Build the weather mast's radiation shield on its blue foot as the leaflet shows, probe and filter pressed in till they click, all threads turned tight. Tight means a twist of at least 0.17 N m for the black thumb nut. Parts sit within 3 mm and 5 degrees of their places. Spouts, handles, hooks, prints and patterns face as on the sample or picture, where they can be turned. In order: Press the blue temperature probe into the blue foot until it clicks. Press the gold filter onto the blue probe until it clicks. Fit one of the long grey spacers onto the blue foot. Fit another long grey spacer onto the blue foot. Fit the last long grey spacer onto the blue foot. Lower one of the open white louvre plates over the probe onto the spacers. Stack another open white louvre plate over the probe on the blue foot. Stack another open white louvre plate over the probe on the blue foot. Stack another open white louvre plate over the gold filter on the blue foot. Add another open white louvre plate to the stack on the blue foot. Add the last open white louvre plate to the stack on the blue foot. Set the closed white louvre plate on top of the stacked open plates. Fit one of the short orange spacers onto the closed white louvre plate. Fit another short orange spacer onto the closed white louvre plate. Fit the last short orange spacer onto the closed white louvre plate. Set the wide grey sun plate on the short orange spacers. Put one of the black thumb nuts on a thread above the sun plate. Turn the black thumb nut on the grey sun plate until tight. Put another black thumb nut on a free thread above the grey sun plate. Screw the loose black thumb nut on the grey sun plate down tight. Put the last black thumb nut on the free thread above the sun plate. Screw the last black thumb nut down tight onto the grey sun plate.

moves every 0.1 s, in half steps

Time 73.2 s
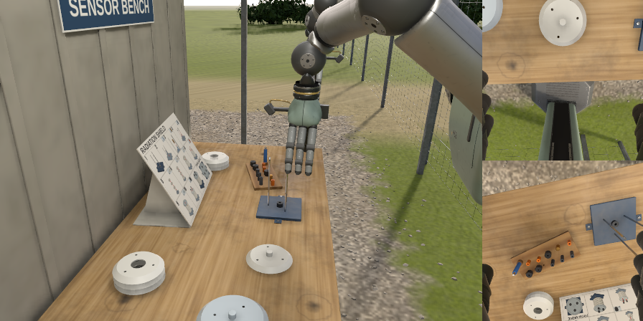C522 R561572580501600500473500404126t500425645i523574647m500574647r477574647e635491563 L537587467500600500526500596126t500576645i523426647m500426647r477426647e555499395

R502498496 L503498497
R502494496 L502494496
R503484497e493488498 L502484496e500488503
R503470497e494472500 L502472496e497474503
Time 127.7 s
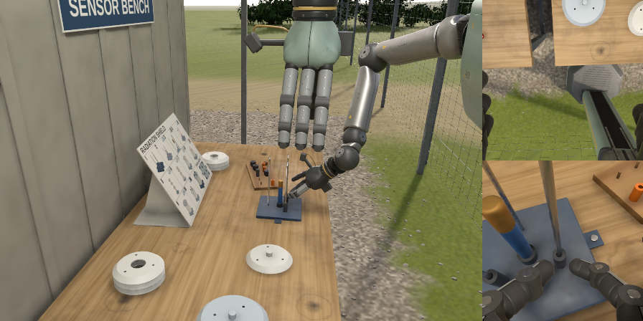C522 R546653548434568531540497592015t500482645i523578645m500515647r477588641e611542576 L525542388499600501527500596126t500576645i523426647m500426647r477426647e579467337

R537470521i500517491r500509493
R531482553r500508494e549482531
R519490579i500513491e576496537
R506496598i500508493r500504497e586500537
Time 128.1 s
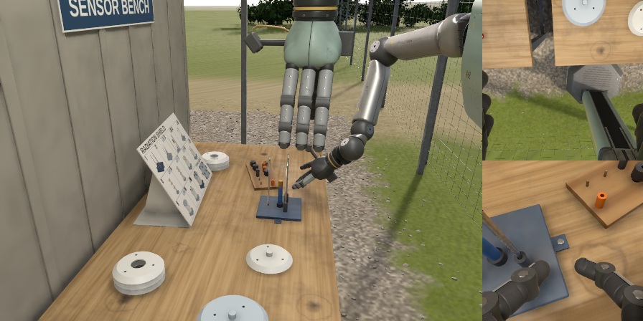C522 R551649560434568531540497592022t500479645i523597634m500519647r477593637e621538583 L525542388499600501527499596126t500576645i523426647m500426647r477426647e579467337

R492498603i500506495r500510492e565498525
R479498604501500502500i500504496e546498516
R465496597r500506494e522498507
R454496591503502500500
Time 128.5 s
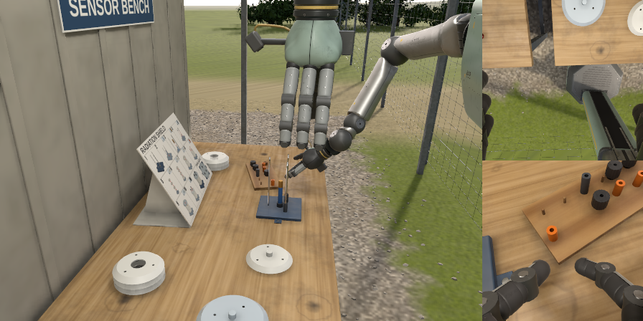C522 R545650582433568532540497592022t500479645i523599633m500519647r477600631e632537587 L525542388499600501527500596126t500576645i523426647m500426647r477426647e579467337

R444494581i500503498r500503497
R434494574
R428492566503502500500i500504496r500504496
R426492555r500504496
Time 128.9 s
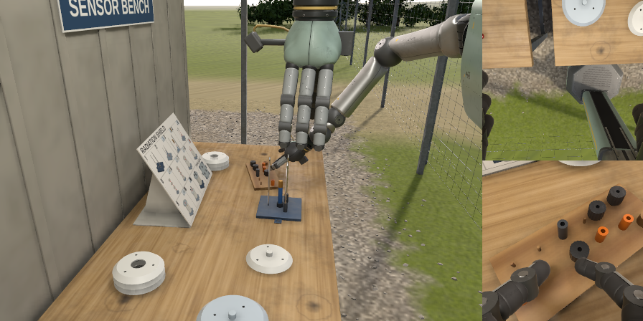C522 R530649598434567533541495591022t500479645i523601630m500519647r477600632e626538585 L525542388499600501527500596126t500576645i523426647m500426647r477426647e579467337

R434494540502502499500
R444496528i500501499
R464500513
R480502507501502502500
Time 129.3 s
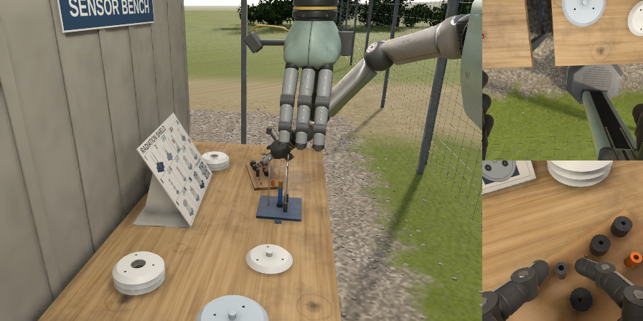C522 R519649604434567534542495591022t500479645i523602629m500519647r477599632e618541581 L525542388499600501527500596126t500576645i523426647m500426647r477426647e579467337

R494502502
hold
hold
R502498499
hold
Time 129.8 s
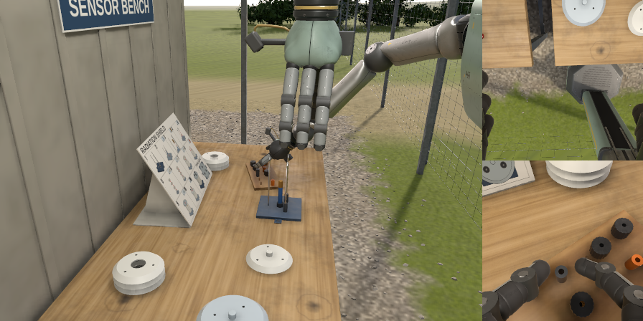C522 R518649604434567535542495590022t500479645i523603629m500519647r477599632e616542580 L525542388499600501527500596126t500576645i523426647m500426647r477426647e579467337

R502506499
R500516500
R502524499
R500526497
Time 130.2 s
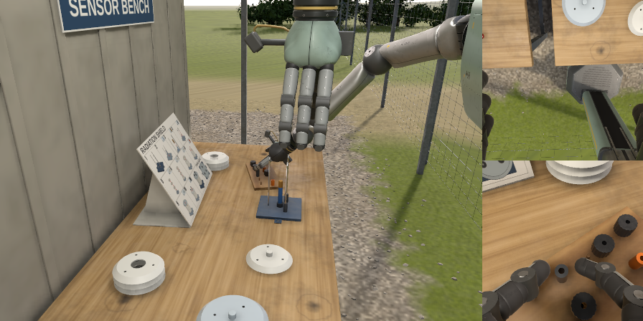C522 R518653604434567535542495590022t500479645i523603629m500519647r477599632e615544578 L525542388499600501527500596126t500576645i523426647m500426647r477426647e579467337

R500520497
R503510500
R504504499
hold
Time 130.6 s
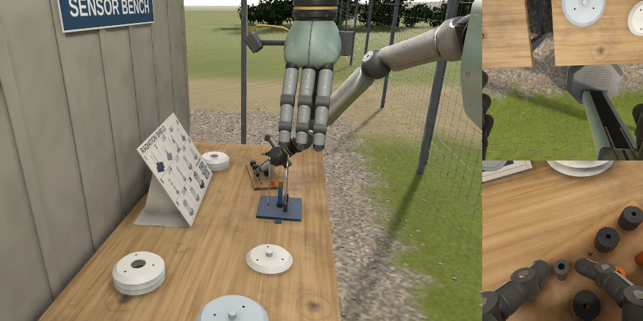C522 R518656604434567535542495590022t500479645i523603629m500519647r477599632e614547577 L525542388499600501527500596126t500576645i523426647m500426647r477426647e579467337

R502498499
hold
Rt500502500m500498500r500503497
R502500499t500505500m500495500
R502502499m500495500
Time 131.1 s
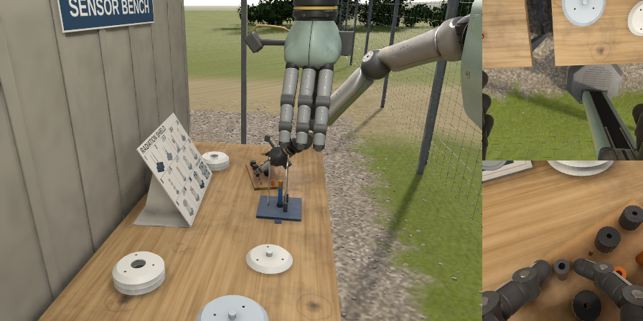C522 R518656604434567535542495590017t500481645i523603629m500517647r477599633e614547576 L525542388499600501527500596126t500576645i523426647m500426647r477426647e579467337

Rt500505500m500495500
R502498499t500505500m500495500
Rt500502500i500500501m500496499
Rt500506498i500497503m500489496r500502498
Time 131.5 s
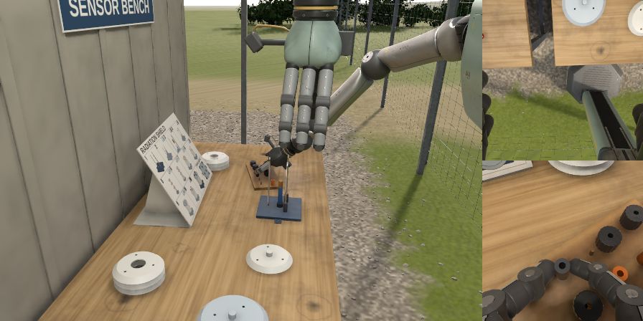C522 R517657604434567535542495590010t500485645i523603629m500513647r477599633e613547576 L525542388499600501527500596126t500576645i523426647m500426647r477426647e579467337

R502494499t500511495i500494505m500483492r500498501
R502490499t500512494i500492507m500481491r500495504
R504480499t500513494i500493506r500495504
R506470495i500495504r500496503
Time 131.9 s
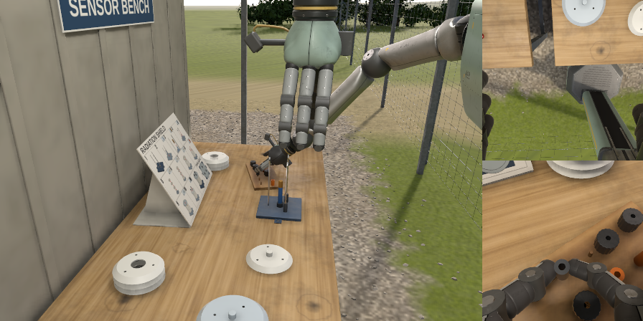C522 R518654604434567535542495590007t500486644i523593637m500511646r477592638e614546577 L525542388499600501527500596126t500576645i523426647m500426647r477426647e579467337

R514454485500498500500t500512495i500496503
R526442472i500497502r500498501
R544442450
R561448430499500498500
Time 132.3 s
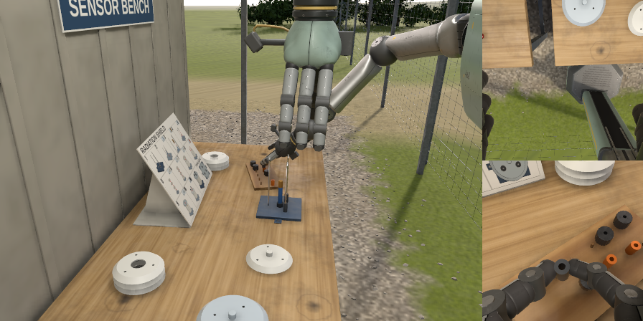C522 R525643595434567534542495591007t500486644i523590640m500511646r477589640e622537584 L525542388499600501527500596126t500576645i523426647m500426647r477426647e579467337

R569454421497504497500i500498501r500497502e542464524
R567460422498510494500i500497502r500495503
R554470431491522487500
R542476445487532479500i500497502
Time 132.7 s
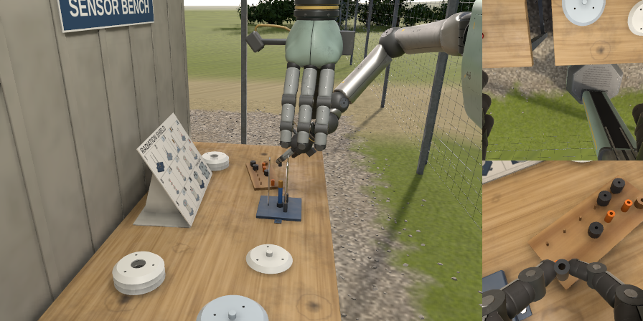C522 R538635580444573538552496585007t500486644i523587641m500511646r477585642e630531588 L525542388499600501526500596126t500576645i523426647m500426647r477426647e579467337

R531478454485540476500i500499500r500498501e450494485
R528480462482546476500e431498473
R525480465479550476500i500499500r500498501e424498468
R529480466475558477500i500497502r500498501e424492465
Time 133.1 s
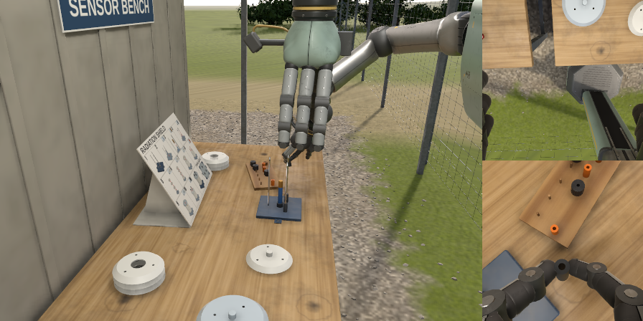C522 R545631572470586541576496565007t500486644i523585642m500511646r477583643e619529584 L525542388499600501527500596126t500576645i523426647m500426647r477426647e579466337

R529480466474562480500i500495502e433492466
R528480468474564483500e444486469
R528482468475566487500e449468473
R529482466474572491500i500496501r500498500e459454478
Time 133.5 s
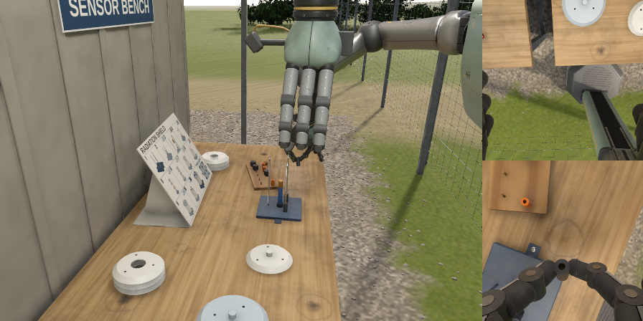C522 R551627565497595531597496523007t500486644i523580644m500511646r477582644e608525578 L525542388499600501527500596126t500576645i523426647m500426647r477426647e579467337

R531480465475576496500e474452486
R534478462477584499500e488458495
R538478461480590502500r500497501e507478505 Le497504505
R538476461484594503500e518484511
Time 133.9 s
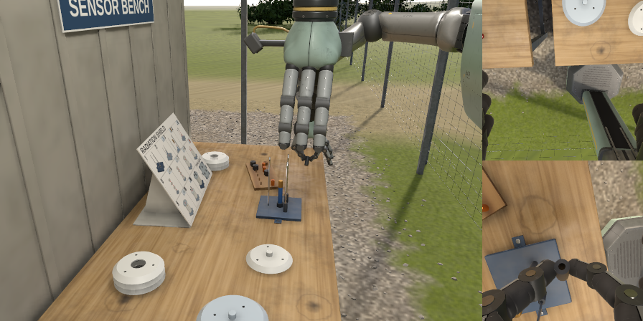C522 R558623556510599513592496461007t500486644i523577645m500511646r477579644e606517578 L525542388500600501526500596126t500576645i523426647m500426647r477426647e579467337

R538476461490594504500e519482513
R535478461496594501500e511478506
R537480460499596496500e507484505
R534478460502592490500e500484500
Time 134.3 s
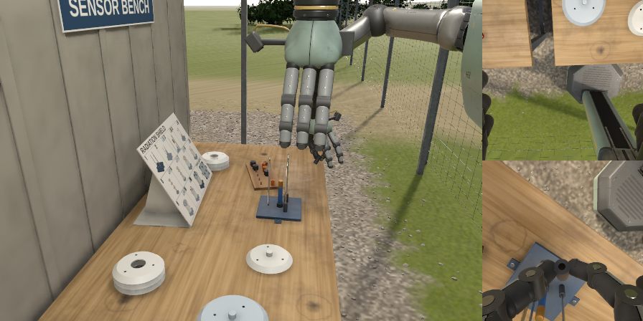C522 R566618548516599502544494411007t500486644i523577645m500511646r477578645e610513580 L525542388499600501527500596126t500576645i523426647m500426647r477426647e579467337

R535478461502590487500e497486497
R532480464502580485500e496486498
R530480468500576482500e495490494
R529484472497568479500e497500497
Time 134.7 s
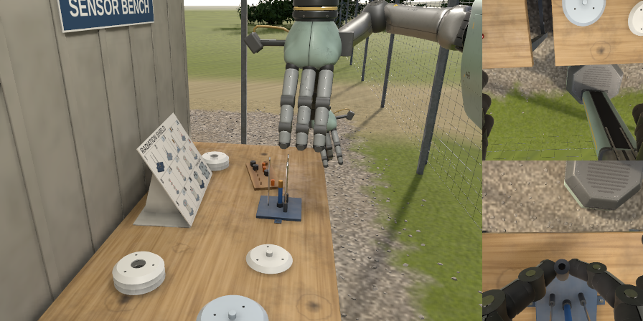C522 R573614540526596491486495401007t500486644i523577645m500511646r477578645e610509580 L525542388500600501526500596126t500576645i523426647m500426647r477426647e579467337

R526484475494562476500e501512502
R524484473490558477500e511510509
R529486475487558477500e522516513
R527484476483556475500
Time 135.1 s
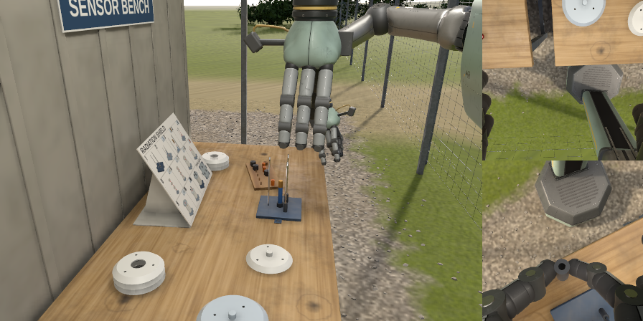C522 R578611534534589471444494417007t500486644i523577645m500511646r477578645e614512582 L525542388499600501527500596126t500576645i523426647m500426647r477426647e579466337

R529486475480556475500
R530484474476554476500
R530486476473548478500
R527490479473542481500
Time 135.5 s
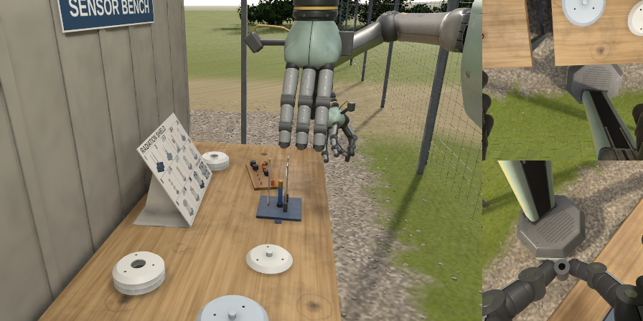C522 R584608528532576443416495446007t500486644i523577645m500511646r477578645e625518587 L525542388499600501527500596126t500576645i523426647m500426647r477426647e579467337

R521494484478532487500
R514496488483524493500
R508500493490514495500
R503500497495506497500
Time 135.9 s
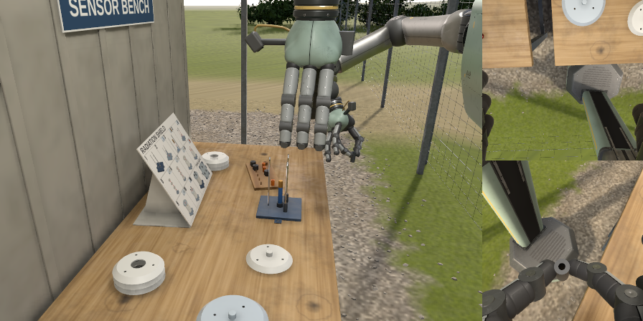C522 R586607526526567431408495460007t500486644i523577645m500511646r477578645e633521589 L525542388499600501527500596126t500576645i523426647m500426647r477426647e579467337

hold
hold
hold
hold
hold
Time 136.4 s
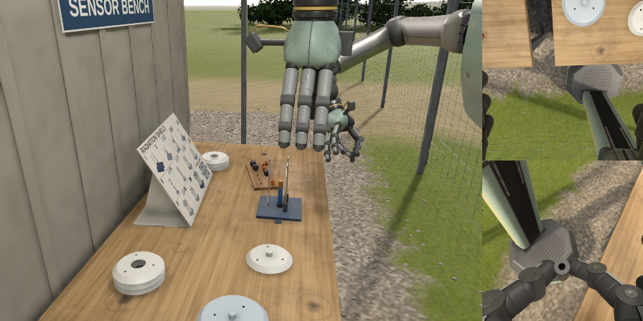C522 R586607525526567430408495460007t500486644i523577645m500511646r477578645e633522589 L525542388499600501527500596126t500576645i523426647m500426647r477426647e579467337

R504500499
R503500497
R503500497
hold
hold
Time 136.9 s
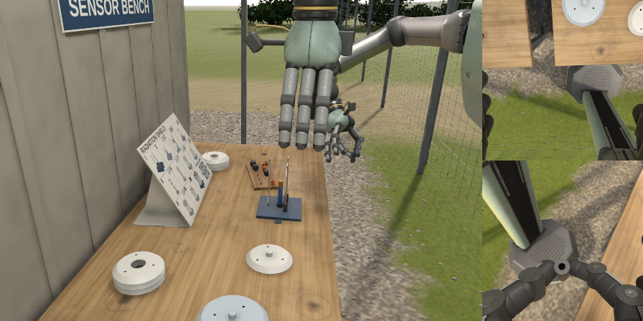C522 R586608525526567430408495460007t500486644i523577645m500511646r477578645e633522589 L525542388499600501527500596126t500576645i523426647m500426647r477426647e579467337

B501500500
B506498502
B516496504
B526494507
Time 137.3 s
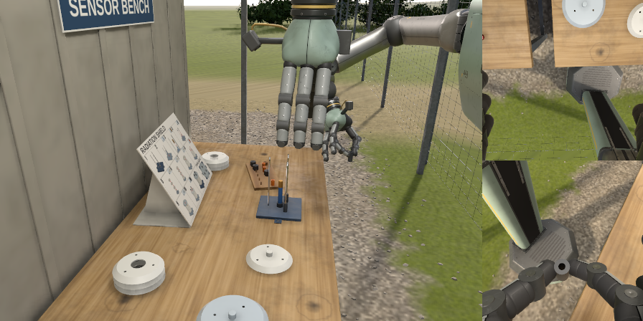C522 R583607526527567431409495460007t500486644i523577645m500511646r477578645e630522591 L523541388499600501526499597126t500576645i523426647m500426647r477426647e577467338

R493502504500500500500 B535492508
B542491510
B547490512
B550489513
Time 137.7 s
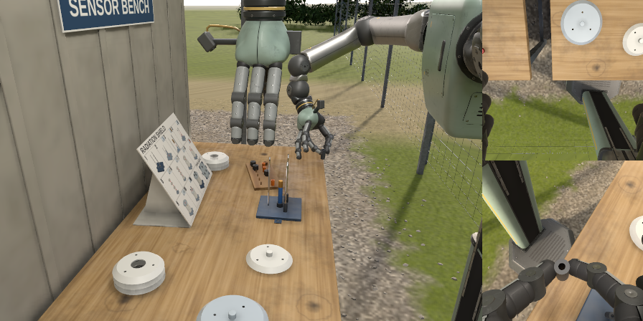C522 R561608533529567432410495457007t500486644i523577645m500511646r477578645e609522598 L505542394500600500523500597126t500576645i523426647m500426647r477426647e564466344

B552488513
B550489513
B549489513
B543490511
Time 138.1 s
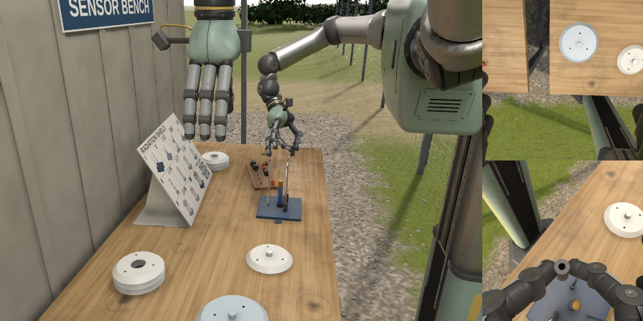C522 R538608540532567433412495453007t500486644i523577645m500511646r477578645e584522607 L488542398499600500519500598126t500576645i523426647m500426647r477426647e549467350

B538491509
B529494507
B520496505
B511497503
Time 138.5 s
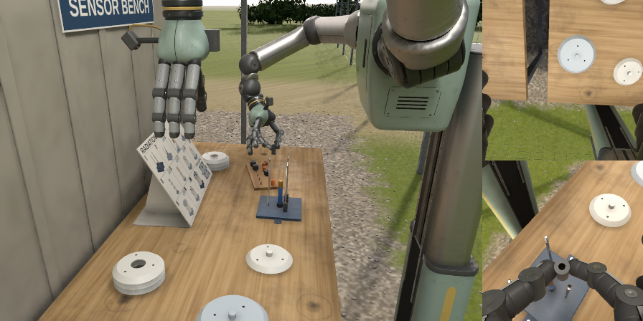C522 R525608543533567433413495451007t500486644i523577645m500511646r477578645e568522611 L478542401500600500517500599126t500576645i523426647m500426647r477426647e539467354

hold
hold
hold
hold
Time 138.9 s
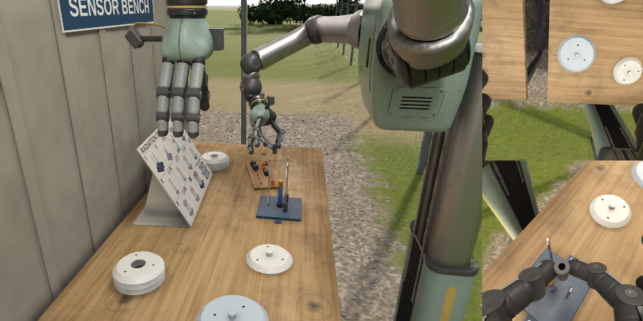C522 R527607543533567434413494451007t500486644i523577645m500511646r477578645e567522612 L480541400499600501517500599126t500576645i523426647m500426647r477426647e538467354

hold
hold
hold
hold
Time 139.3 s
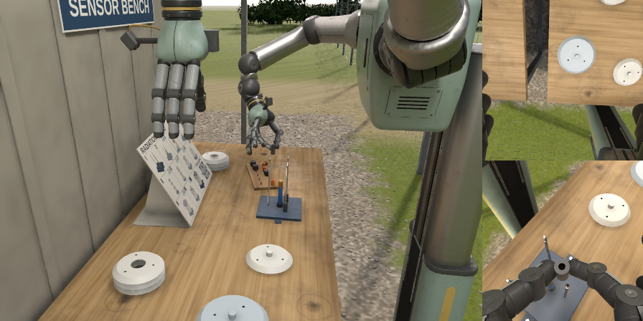C522 R525608543533567434413495451007t500486644i523577645m500511646r477578645e567522612 L478542400500600500517500599126t500576645i523426647m500426647r477426647e538467355

hold
L504498499
hold
hold
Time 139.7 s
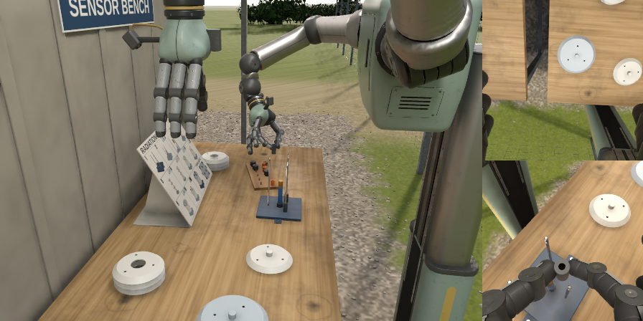C522 R526607543533567434413495451007t500486644i523577645m500511646r477578645e567522612 L479542400499600501517500599126t500576645i523426647m500426647r477426647e538467355

hold
hold
R494502502
R485504508500500497500
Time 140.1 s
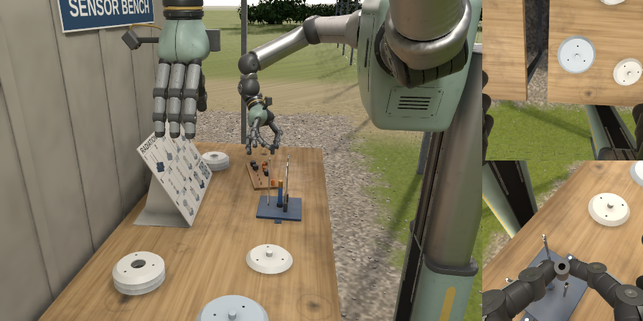C522 R525608544533567433413495451007t500486644i523577645m500511646r477578645e566522611 L479542400499600501517500599126t500576645i523426647m500426647r477426647e538467355

R487508506
R491512505
R497510503
R502506499
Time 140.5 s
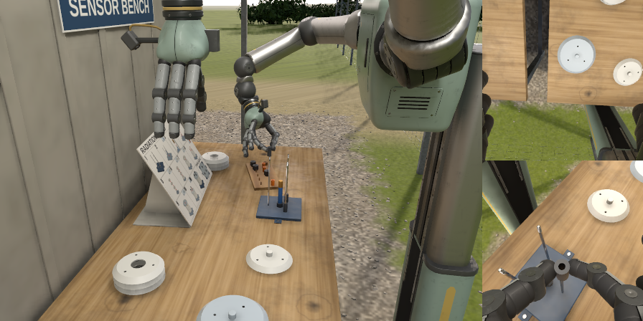C522 R522610545534566434413496451007t500486644i523577645m500511646r477578645e563523610 L478542400499600501517500599126t500576645i523426647m500426647r477426647e538467355

R504506499
R503508500
R503512500
R502512499
